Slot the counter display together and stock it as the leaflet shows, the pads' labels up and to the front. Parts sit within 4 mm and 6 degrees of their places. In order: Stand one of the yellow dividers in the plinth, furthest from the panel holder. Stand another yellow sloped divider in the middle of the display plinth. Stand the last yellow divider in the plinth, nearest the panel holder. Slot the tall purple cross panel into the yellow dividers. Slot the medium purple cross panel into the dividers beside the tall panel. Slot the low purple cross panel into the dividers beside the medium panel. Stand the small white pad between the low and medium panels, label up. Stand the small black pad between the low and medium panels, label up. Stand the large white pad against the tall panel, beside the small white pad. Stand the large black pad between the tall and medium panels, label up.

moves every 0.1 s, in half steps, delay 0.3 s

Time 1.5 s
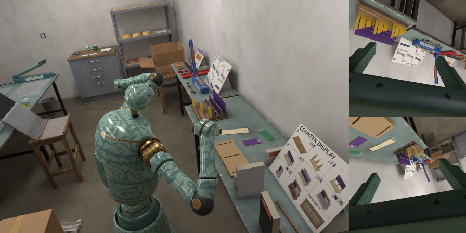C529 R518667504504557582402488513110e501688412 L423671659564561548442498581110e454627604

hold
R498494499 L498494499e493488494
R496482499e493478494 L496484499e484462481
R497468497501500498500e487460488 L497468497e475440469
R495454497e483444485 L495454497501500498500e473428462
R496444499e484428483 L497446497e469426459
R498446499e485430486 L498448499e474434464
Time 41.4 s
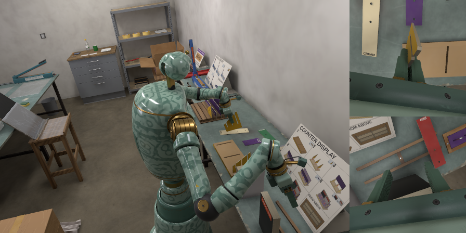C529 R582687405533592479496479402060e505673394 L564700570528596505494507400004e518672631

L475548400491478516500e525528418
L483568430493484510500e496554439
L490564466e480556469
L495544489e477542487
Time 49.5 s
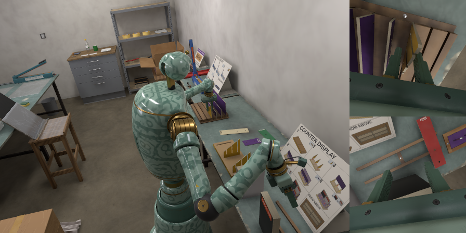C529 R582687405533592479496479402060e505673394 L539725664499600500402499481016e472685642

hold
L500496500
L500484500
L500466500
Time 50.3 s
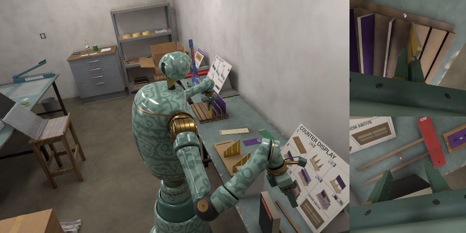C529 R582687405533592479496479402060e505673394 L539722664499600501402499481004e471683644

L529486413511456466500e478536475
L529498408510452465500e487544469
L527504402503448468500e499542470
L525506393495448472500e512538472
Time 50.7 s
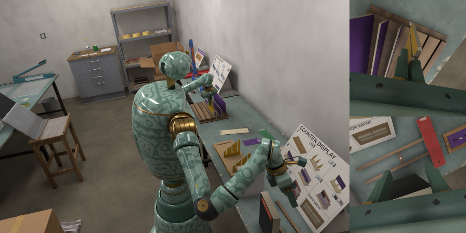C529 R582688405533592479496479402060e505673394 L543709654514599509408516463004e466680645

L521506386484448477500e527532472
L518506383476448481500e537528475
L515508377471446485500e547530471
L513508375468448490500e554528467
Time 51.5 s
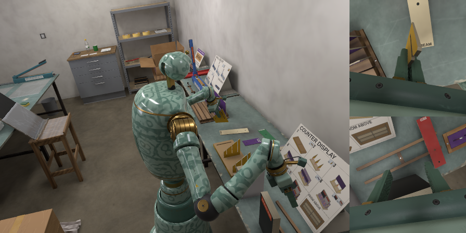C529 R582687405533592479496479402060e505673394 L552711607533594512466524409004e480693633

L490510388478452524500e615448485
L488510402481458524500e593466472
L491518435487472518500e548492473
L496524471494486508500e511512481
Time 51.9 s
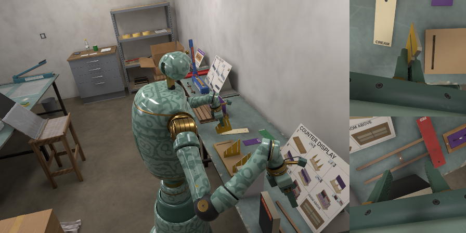C529 R582687405533592479496479402060e505673394 L552713584523597508497509400004e498686634

L498518492
hold
hold
L499500502
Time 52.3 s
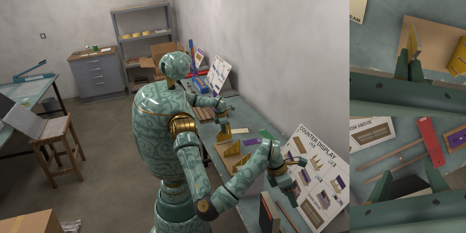C529 R582688404533592479496479402060e505673394 L550717570511599503518501402004e510683629

hold
hold
hold
L500502500499500502500
L498506499
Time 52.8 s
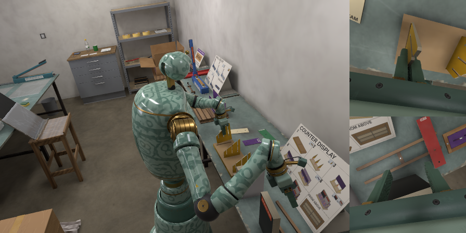C529 R582687405533592479496479402060e505673394 L550718570511599503518501402004e509684628

L498510499499500502500
L498512499501500503500
L498512499
L498510499
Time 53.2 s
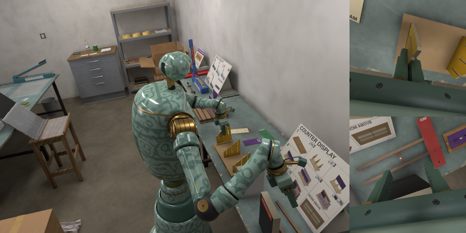C529 R582687405533592479496479402060e505673394 L550719570510599503518501402004e509685628

L498510499
L497508501
L496504499
L496502499498500503500
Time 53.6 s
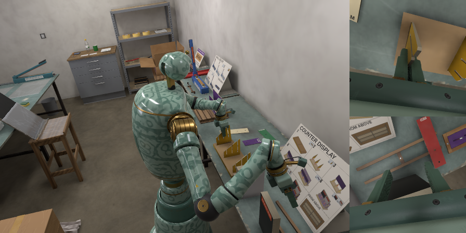C529 R582687405533592479496479402060e505673394 L550721570509600503518501402004e508686628

L500502500497500508500
L504504501496500512500
L506506502498500513500
L506506502499500512500
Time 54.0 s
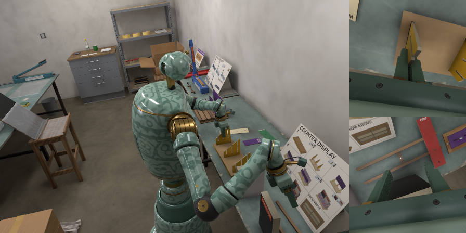C529 R582687405533592479496479402060e505673394 L549722570508600502518501402004e507687627

L504506501
L503508499
L500510500
L499508502
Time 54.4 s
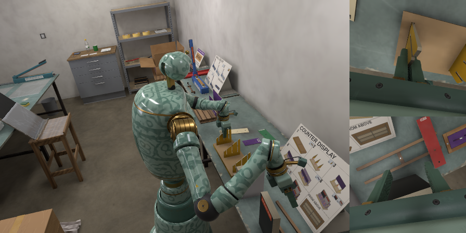C529 R582687405533592479496479402060e505673394 L551724570499600501518501402004e510686626

hold
hold
L500500500
hold
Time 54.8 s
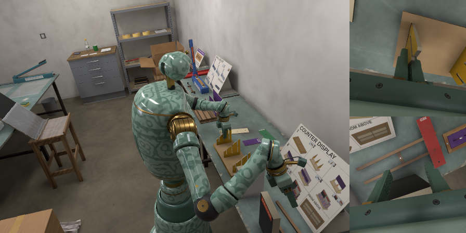C529 R582687404533592479496479402060e505673394 L551725570499600501518501402004e509686626

hold
hold
hold
hold
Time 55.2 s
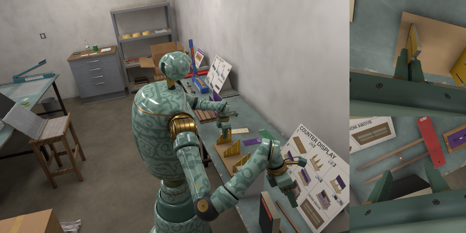C529 R582687405533592479496479402060e505673394 L551725570499600501518501402004e509686626

hold
hold
L500500500500500500516
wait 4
L499488502
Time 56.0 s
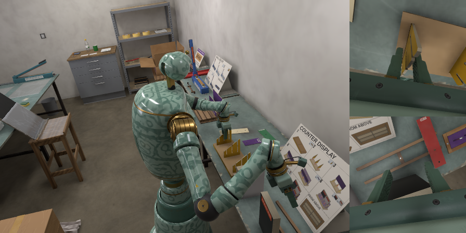C529 R582687405533592479496479402060e505673394 L551725570499600501518501402020e509686626

L499474502
L501444503
L500414507501502498500
L507404536504514491500e521430539
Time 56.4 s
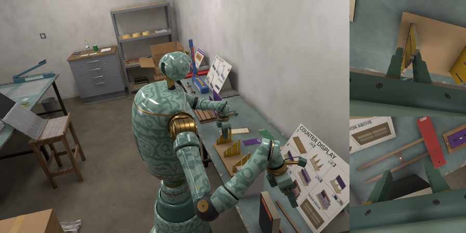C529 R582687405533592479496479402060e505673394 L551723570499600501518501402020e510686626

L514414575510526482503e485444553
L521442607514536473500e446462564
L525468625517544468500
L524484634521548470500
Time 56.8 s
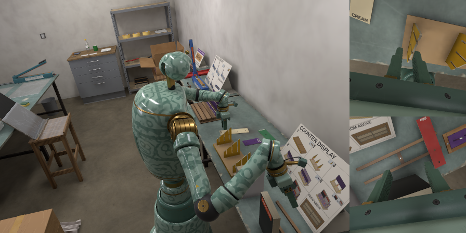C529 R582688404533592479496479402060e505673394 L552707575504600503512502401020e515674632

L521488634523546477500
L520490636525546485500e402504532
L519492635526546494500e420496525
L518496636526546501500e436488522
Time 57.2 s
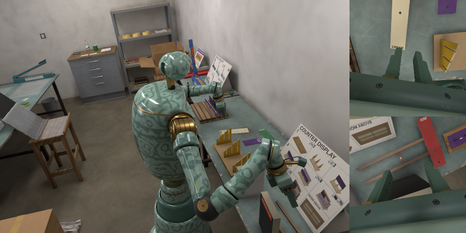C529 R582687405534592479496479402060e505673394 L557700604528595510479517404023e494671647

L516496638529546508500e453482519
L513498636526544511500e466482513
L511498634521544515500e479484510
L510502633515546517500e497490505
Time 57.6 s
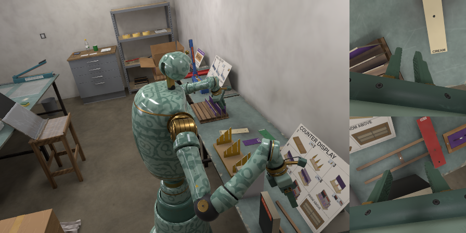C529 R582688405533592479496479402060e505673394 L560699628532593516453530417023e482670650

L509504635508548523500e516494501
L508506629501548527500e542496495
L505506625494546530500e571494489
L503508612490544532500
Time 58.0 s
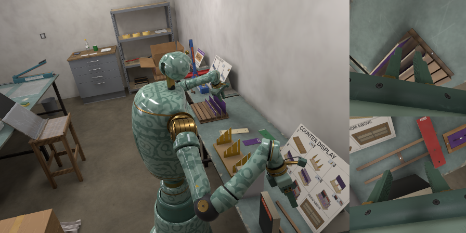C529 R582687405534592479496479402060e505673394 L563699656527595518425532442023e478666653

L500510598488540531500
L500506573490530525500
L501504547495520518500
L500502524499512509500
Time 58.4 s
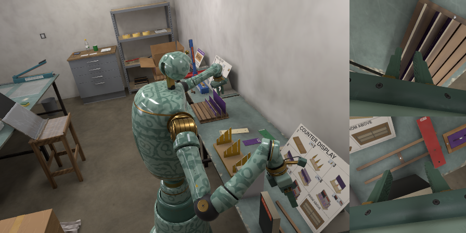C529 R582687405534592479496479402060e505673394 L563700681510599506406511469023e491665651

hold
L499500502502500501500
hold
hold
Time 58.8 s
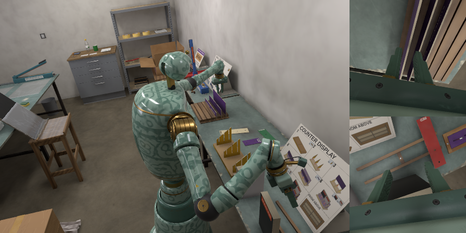C529 R582688405533592479496479402060e505673394 L563701690499600500402499482023e506658647

L499516497
L498532496499500502500
L497550498
L497562498
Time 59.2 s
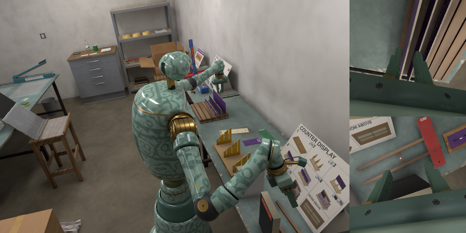C529 R582687405533592479496479402060e505673394 L563701690499600501402499481023e506658647

L497552501
L497534501501500498491
L500514500
hold
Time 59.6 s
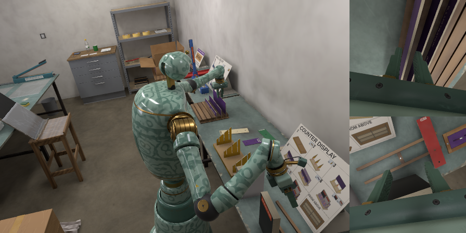C529 R582687405533592479496479402060e505673394 L563713689498600500402498481023e506662645

hold
L500498500500500500487
hold
L500496500
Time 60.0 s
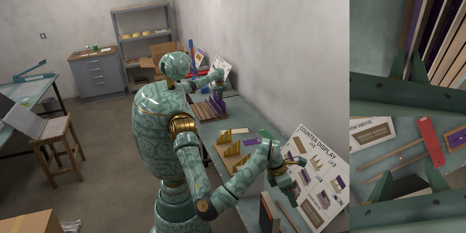C529 R582687405533592479496479402060e505673394 L563715689498600501402499481014e506663645

L500484500
L499466497
L498436492501500498500
L501414481503500495500
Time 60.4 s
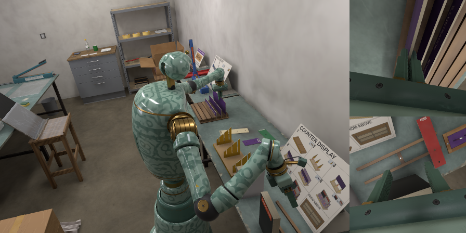C529 R582687405533592479496479402060e505673394 L563714689498600501402499481004e506663645

L507420451506500487500
L511438420511500481500
L514460395513500477500
L516470379514500473500
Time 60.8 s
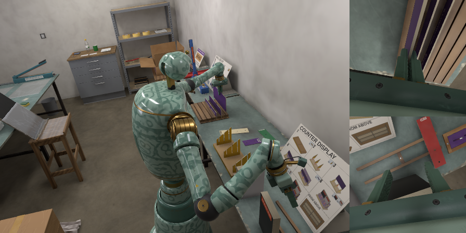C529 R582687405533592479496479402060e505673394 L564699685503600504402504481004e500662648

L516476372511502474500
L515478369510502475500e478514500
L514478368506502480500e499514494
L512478367503502482500e516512491
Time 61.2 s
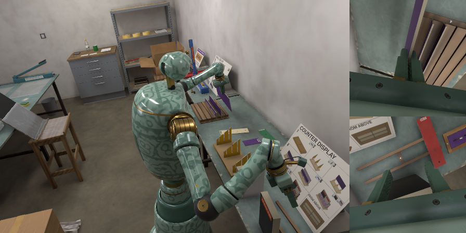C529 R582687405533592479496479402060e505673394 L567693665519597514404521482004e490665651

L509478368497502486500e531506490
L506480368492502490500e544502486
L504478364487502494500e554498482
L503478366485504497500e562492477
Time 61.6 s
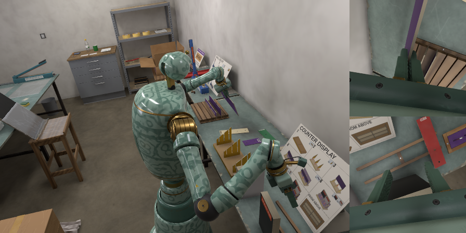C529 R582688405533592479496479402060e505673394 L570688635534592518408536485004e490667650

L501478365487504498500e571488471
L500480366487504501500e576486468
L500480364488504504500e585476459
L497480364488502506500e589468452
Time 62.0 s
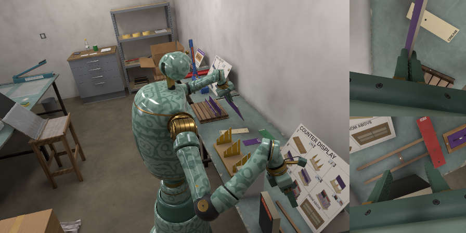C529 R582687405533592479496479402060e505673394 L571684611537592511409538483004e499667647

L493480363490502510500e591456442
L490480367493502517500e594448431
L487480367495502521500e590442419
L485482368497500525500e585440408
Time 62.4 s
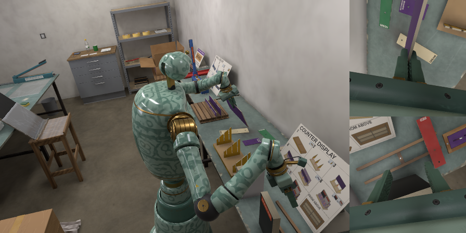C529 R582687405533592479496479402060e505673394 L571680580533594503407533482004e521660636

L484480369498500528500e575440399
L482480368498502530500e565446389
L483496381499502529500e547470397
L485522402500500522500e531502410
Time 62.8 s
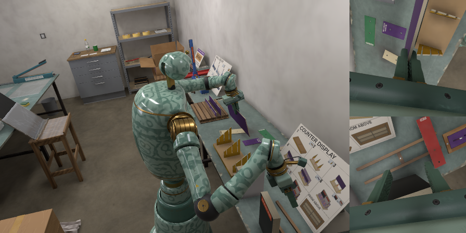C529 R582688405533592479496479402060e505673394 L569677556519598501404519481004e535650623

L490536437500500514500
L495536472498500506500
L497524493
L500510500
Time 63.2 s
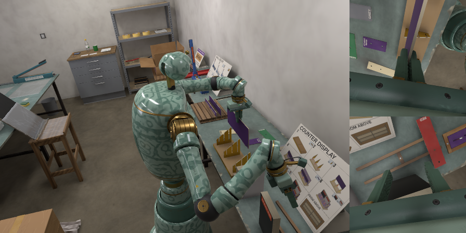C529 R582688404533592479496479402060e505673394 L566678534501600502402502482004e545644602

hold
hold
hold
hold
